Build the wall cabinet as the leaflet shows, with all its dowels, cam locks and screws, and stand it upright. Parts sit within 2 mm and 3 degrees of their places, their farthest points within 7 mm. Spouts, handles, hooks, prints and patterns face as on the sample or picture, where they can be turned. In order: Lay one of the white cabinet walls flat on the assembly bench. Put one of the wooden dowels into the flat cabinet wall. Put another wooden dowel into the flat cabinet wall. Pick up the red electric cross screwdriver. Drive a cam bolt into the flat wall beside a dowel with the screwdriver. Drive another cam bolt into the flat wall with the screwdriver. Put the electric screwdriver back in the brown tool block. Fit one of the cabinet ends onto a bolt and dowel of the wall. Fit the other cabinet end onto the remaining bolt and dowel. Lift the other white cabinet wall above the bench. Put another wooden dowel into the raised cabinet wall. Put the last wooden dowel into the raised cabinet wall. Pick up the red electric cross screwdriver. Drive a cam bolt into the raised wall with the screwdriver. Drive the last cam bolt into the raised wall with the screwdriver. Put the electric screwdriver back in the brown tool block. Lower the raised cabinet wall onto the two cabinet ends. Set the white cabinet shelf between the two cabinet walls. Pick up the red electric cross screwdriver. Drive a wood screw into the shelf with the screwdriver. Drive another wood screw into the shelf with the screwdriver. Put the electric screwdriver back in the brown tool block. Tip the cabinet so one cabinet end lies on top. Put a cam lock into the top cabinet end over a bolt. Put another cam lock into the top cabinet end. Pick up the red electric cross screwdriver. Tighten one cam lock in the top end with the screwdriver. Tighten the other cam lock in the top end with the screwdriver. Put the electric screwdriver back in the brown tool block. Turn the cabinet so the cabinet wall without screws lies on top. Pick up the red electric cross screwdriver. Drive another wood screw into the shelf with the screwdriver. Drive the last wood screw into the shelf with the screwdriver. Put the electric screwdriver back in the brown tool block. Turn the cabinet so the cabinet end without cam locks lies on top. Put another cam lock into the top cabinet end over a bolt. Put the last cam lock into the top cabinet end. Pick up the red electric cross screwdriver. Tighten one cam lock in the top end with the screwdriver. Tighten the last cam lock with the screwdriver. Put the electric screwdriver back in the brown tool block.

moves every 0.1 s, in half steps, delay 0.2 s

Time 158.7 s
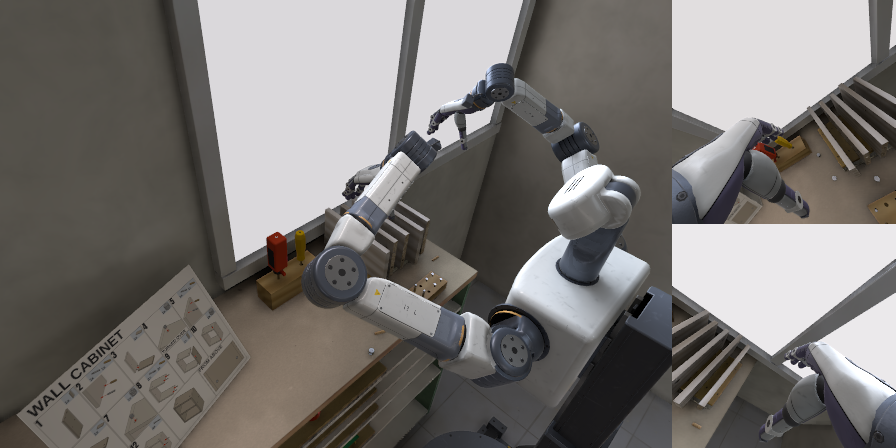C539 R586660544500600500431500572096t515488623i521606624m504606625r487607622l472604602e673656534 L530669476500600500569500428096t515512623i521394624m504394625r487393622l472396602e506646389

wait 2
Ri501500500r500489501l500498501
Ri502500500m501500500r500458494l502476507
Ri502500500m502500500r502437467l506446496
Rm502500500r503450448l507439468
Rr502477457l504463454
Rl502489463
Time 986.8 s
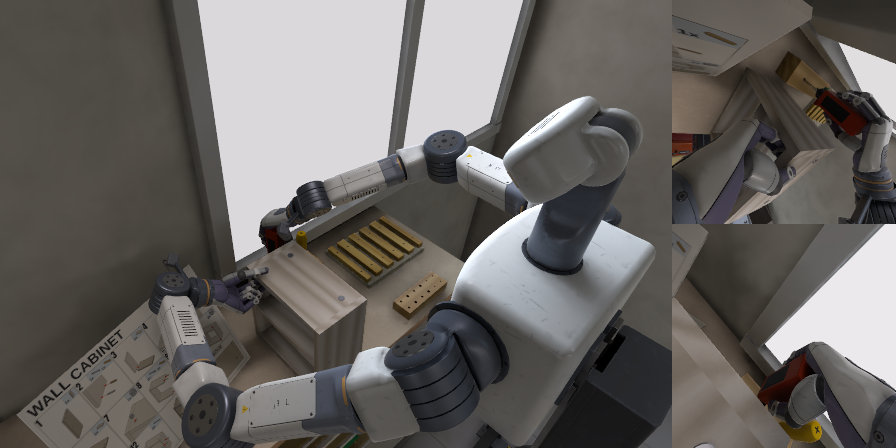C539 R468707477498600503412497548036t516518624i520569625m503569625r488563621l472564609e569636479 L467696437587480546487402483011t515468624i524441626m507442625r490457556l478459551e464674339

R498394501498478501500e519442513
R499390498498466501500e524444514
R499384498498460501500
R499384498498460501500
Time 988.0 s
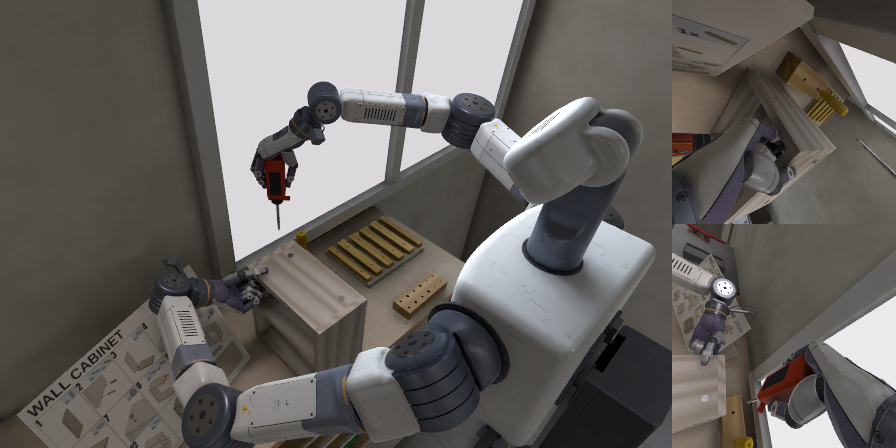C539 R471652470495600499401495488036t516518624i520569625m503568625r488563621l472564609e578616483 L467696437587480546487402483011t515468624i525442625m506443625r490457556l478459551e464674339

R531516428499470498500
R517526457499484498500
R506524482499494498500
hold
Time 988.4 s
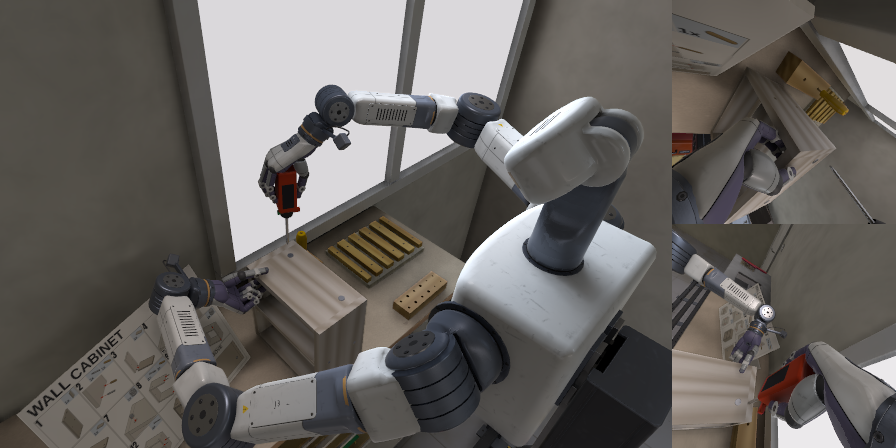C539 R479651453495600497407494463036t515518624i520569625m503569625r487563621l472564609e581617485 L467696437587480546487402483011t515468624i525442625m506443625r490457556l478459551e464674339

hold
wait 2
R496500501
R494502502
hold
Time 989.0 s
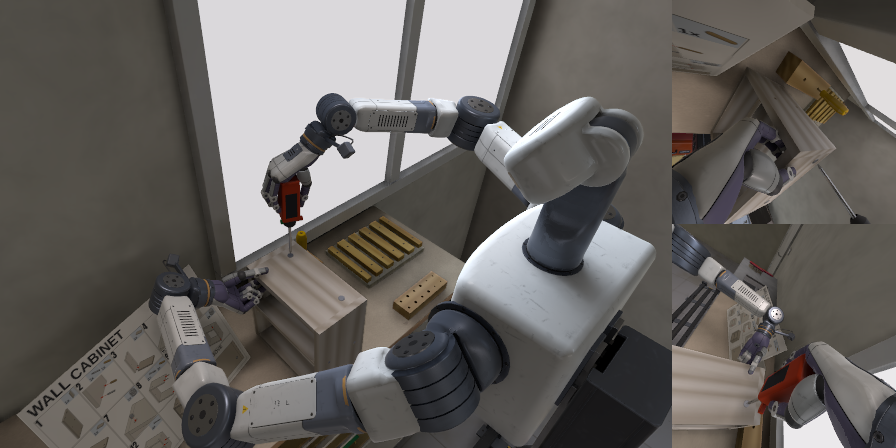C539 R480654451495600497408494460036t515518624i520569625m503569625r487563621l472564609e582618486 L467696437587480546487402483011t515468624i525442625m506443625r490457556l478459551e464674339

R494500502501500502500
hold
hold
R498500501
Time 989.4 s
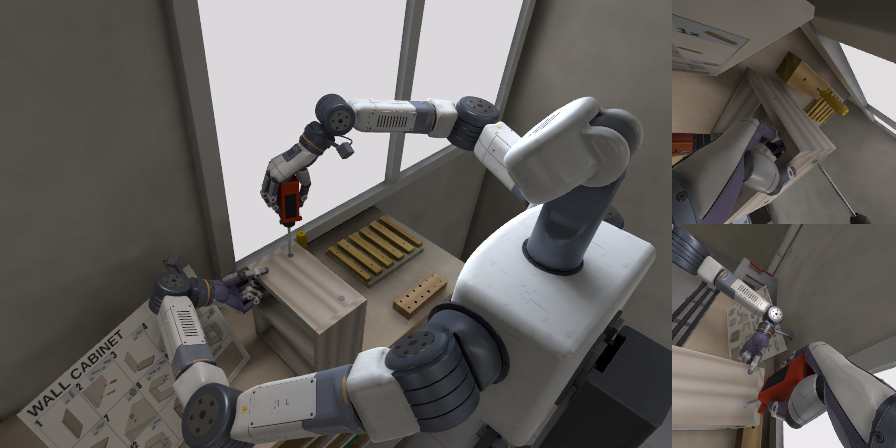C539 R480654451495600497408494460036t515518624i520569625m503569625r487563621l472564609e581619485 L467696437587480546487402483011t515468624i525442625m506443625r490457556l478459551e464674339

R500500500
R502502499
R502504499
R500506500
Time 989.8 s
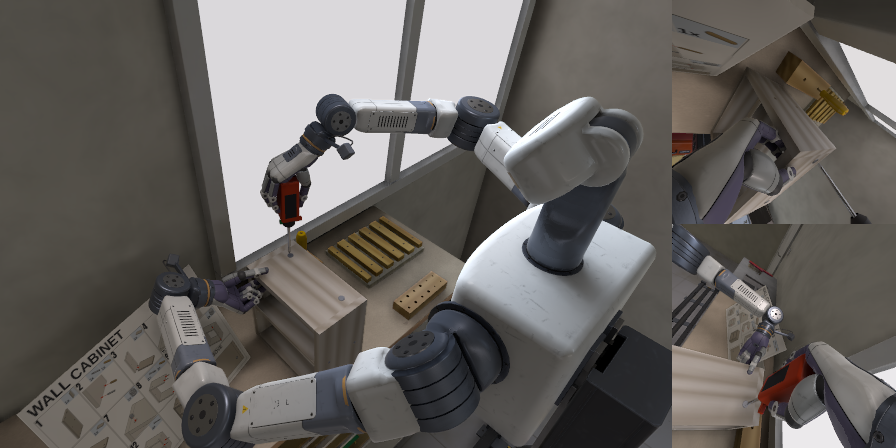C539 R480654451495600497409494460036t515518624i520569625m503569625r487563621l472564609e581618485 L467696437587480546487402483011t515468624i525442625m506443625r490457556l478459551e464674339

hold
hold
hold
hold
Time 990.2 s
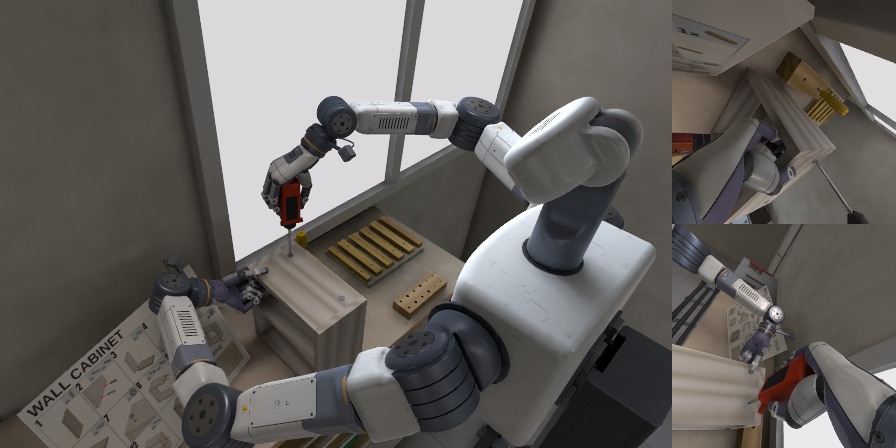C539 R480655451495600497409494460036t515518624i520569625m503569625r487563621l472564609e582619486 L467696437587480546487402483011t515468624i525442625m506443625r490457556l478459551e464674339

R497500503
R497502503
R496504501t501534489m502485494r501496499
R496504501
R498504501
R498506501
hold
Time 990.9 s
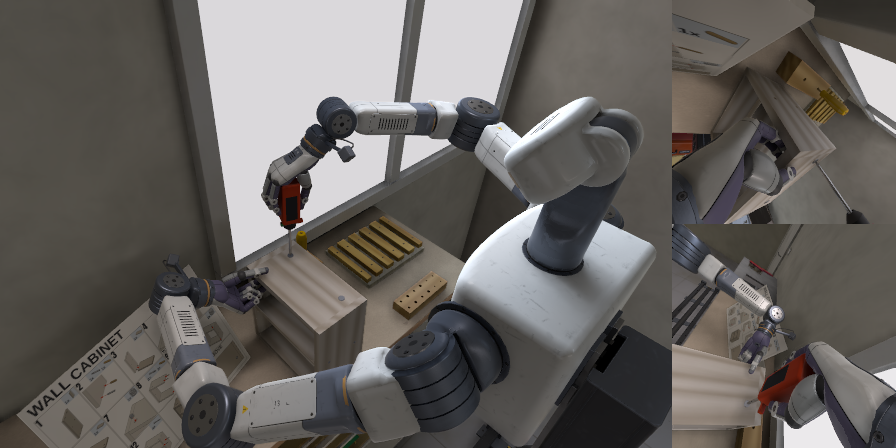C539 R480655451495600497408494460036t515518624i521569625m505569625r488563622l472564609e582619486 L467696437587480546487402483011t515468624i525442625m506443625r490457556l478459551e464674339

R497508503
R497510503
hold
hold
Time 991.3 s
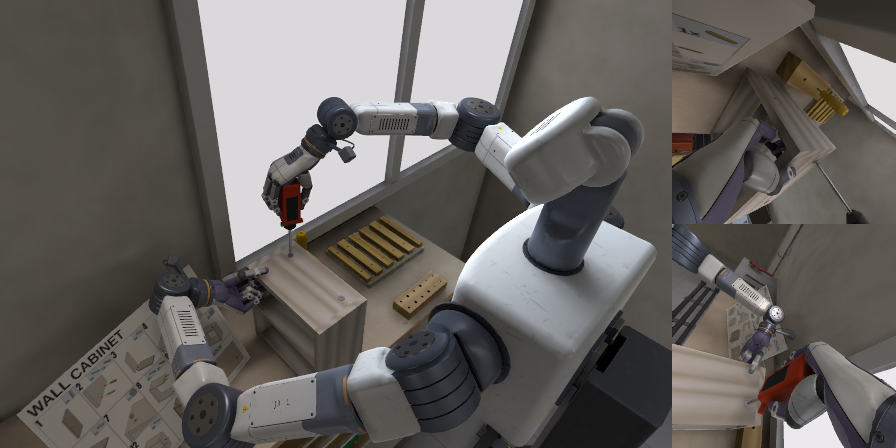C539 R480655451494600497409494460036t515518624i521569625m505569625r488563622l472564609e582619486 L467696437587480546487402483011t515468624i525442625m506443625r490457556l478459551e464674339

hold
hold
Rt502535490
hold
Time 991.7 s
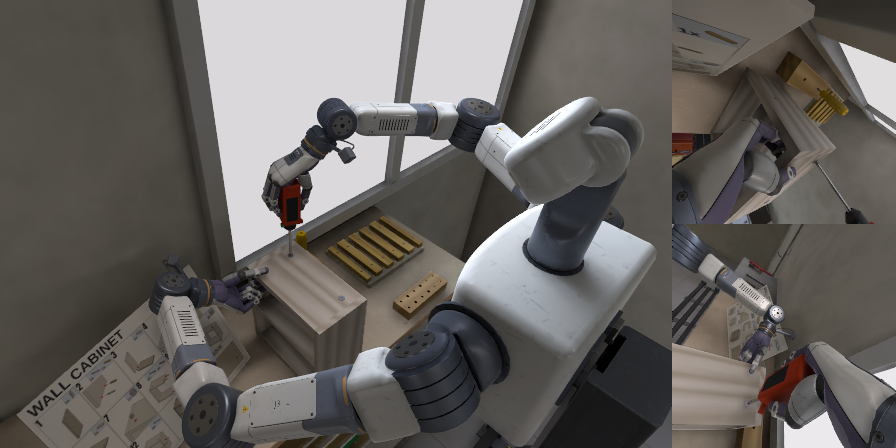C539 R480656451494600497409494460036t514518624i521569625m505569625r488562622l472564609e582620486 L467696437587480546487402483011t515468624i525442625m506443625r490457556l478459551e464674339

hold
R498508504
R498512504
R498514504
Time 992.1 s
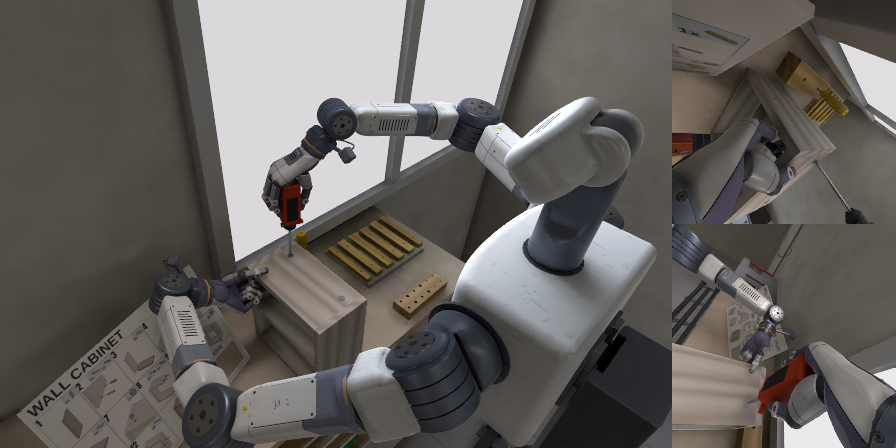C539 R480656451494600497409494460036t514518624i521569625m505569625r488562622l472564609e582620486 L467696437587480546487402483011t515468624i525442625m506443625r490457556l478459551e464674339

R498516504
Rt503535489
hold
hold
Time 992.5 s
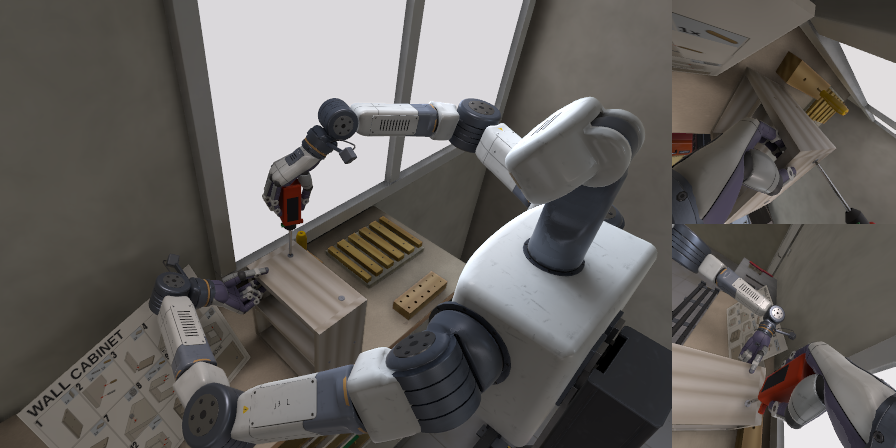C539 R481656451494600497409493460036t514518624i521569625m505569625r488562622l472564609e582620486 L467696437587480546487402483011t516468624i525442625m506443625r490457556l478459551e464674339

R497516505500500497500
R497516505t505534490m499484494r500499500
hold
hold
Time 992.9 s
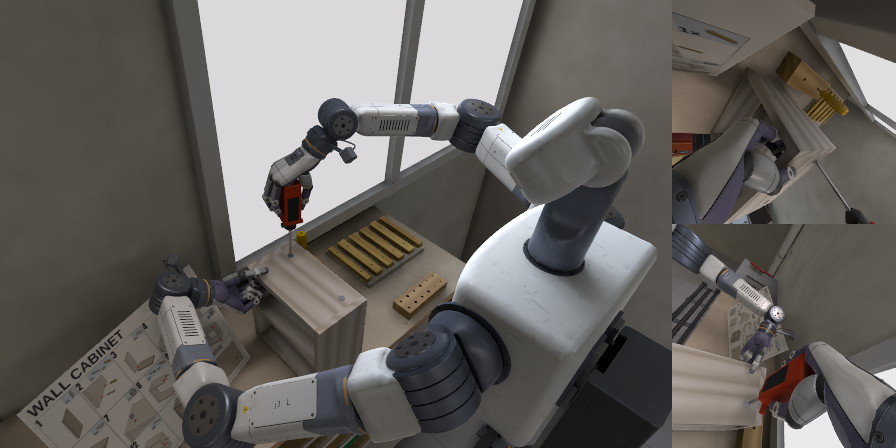C539 R481656451494600497409493459036t513518624i521569625m505569626r488561621l472564609e582620486 L467696437587480546487402483011t516468624i525442625m506443625r490457556l478459551e464674339

hold
Rt506534490
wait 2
R497512503t506534490r500500501
R497508503500500500500
R497504503
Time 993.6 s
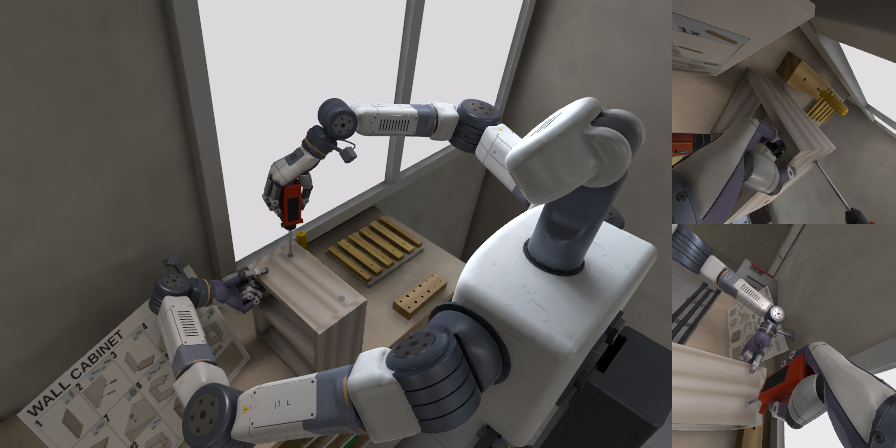C539 R481656451494600497409493459036t514518624i521569625m504569625r488561622l472564609e582620486 L467696437587480546487402483011t516468624i525442625m506443625r490457556l478459551e464674339

R495502504t507535490r500503501
R496498501
R496494501
hold
